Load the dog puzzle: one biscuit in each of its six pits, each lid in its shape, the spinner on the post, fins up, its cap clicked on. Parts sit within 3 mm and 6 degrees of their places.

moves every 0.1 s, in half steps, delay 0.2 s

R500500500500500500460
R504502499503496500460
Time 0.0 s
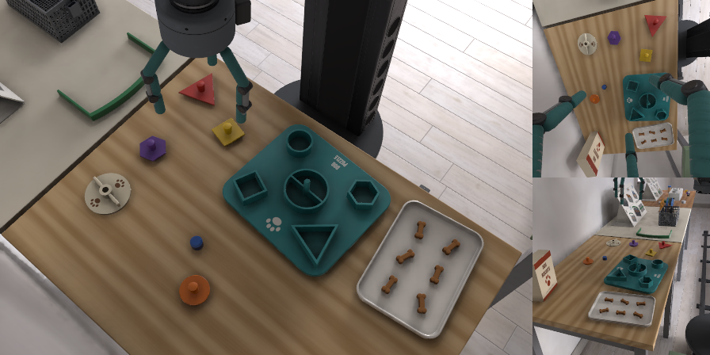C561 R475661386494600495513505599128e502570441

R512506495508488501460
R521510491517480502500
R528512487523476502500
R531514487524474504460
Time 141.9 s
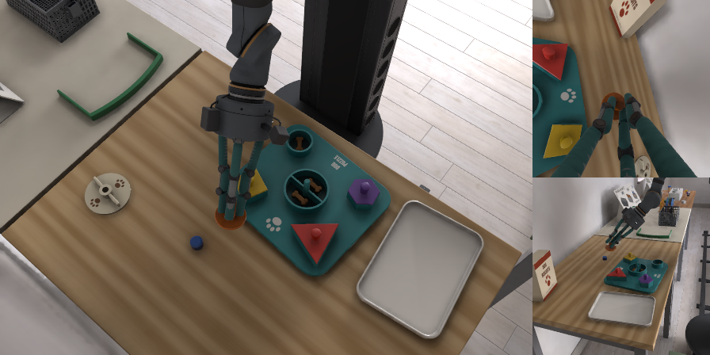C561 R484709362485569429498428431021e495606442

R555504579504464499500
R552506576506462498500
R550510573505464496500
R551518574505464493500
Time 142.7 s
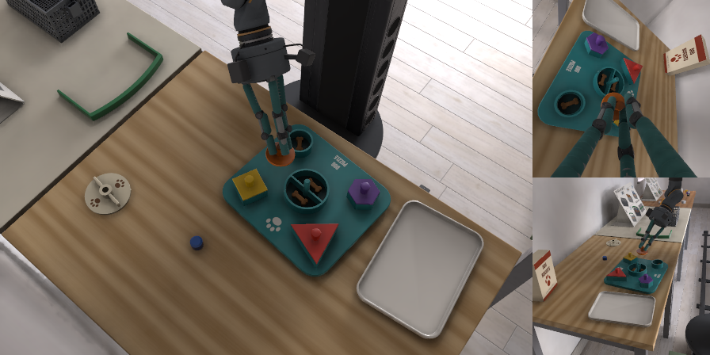C561 R507712395523572434532431435021e492601454

R526524541505482496500
R515514521
R506504508502498499500
hold
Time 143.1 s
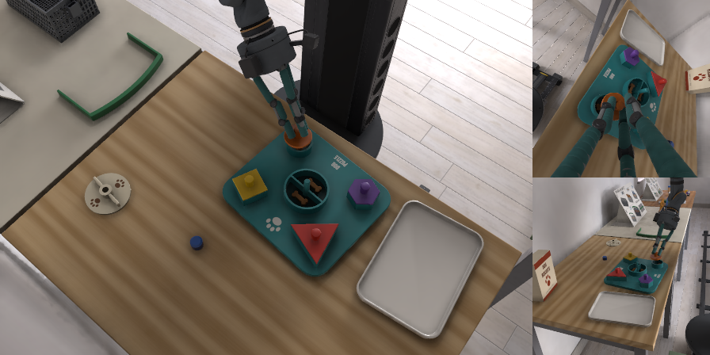C561 R515718408537574443541432439021e489605452

hold
hold
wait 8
R499512498501500502500
R496524498
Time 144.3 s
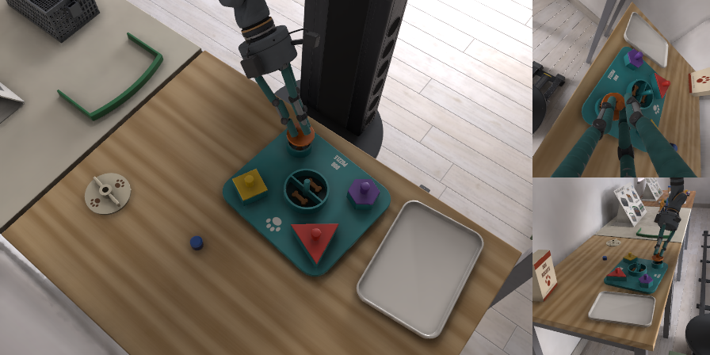C561 R516719409538574444541432439021e489605452

R497524500
R499518498
R500516500
R500516500
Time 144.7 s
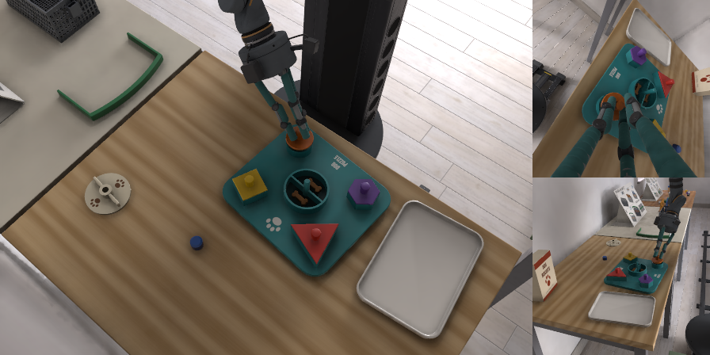C561 R516723408538574444542433439021e489609450

hold
R499506498500500500513
hold
hold
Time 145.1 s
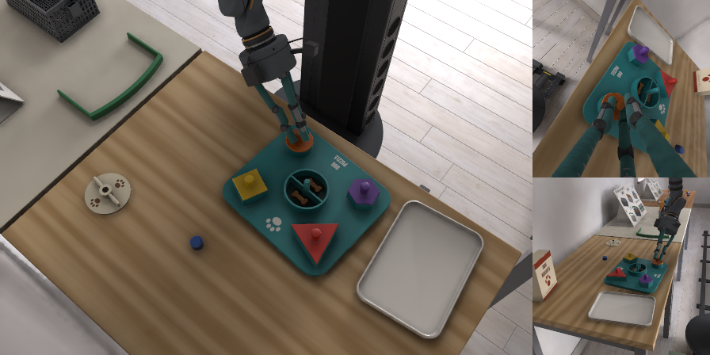C561 R516725409538574444542433439021e489611450

hold
hold
hold
R497476505
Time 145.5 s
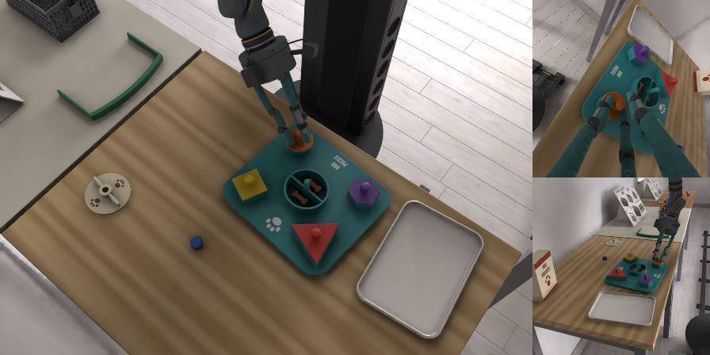C561 R516725408538574444542433439033e488612449

R489450509501500502510
R471440503502508509500
R452442495506518516500
R437446490507524521500e518430547
